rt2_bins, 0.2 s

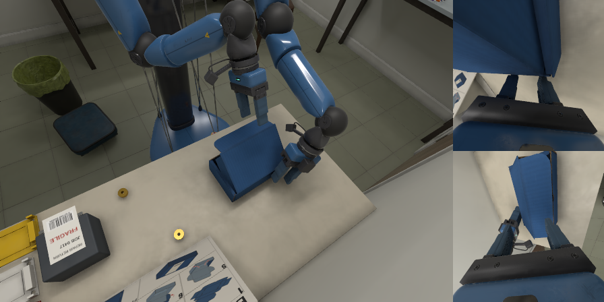R 507 16 1005, 50 3 -87, -87 -3 -50, 66. L 658 55 843, 10 -46 -88, 40 83 -39, 41. Base. Camera 772 -260 1453, -40 30 -87, 51 86 6

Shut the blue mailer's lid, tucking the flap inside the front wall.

0 142 128 137 129 117 128 75 129 128 118 128 128 128 145 128 128 128
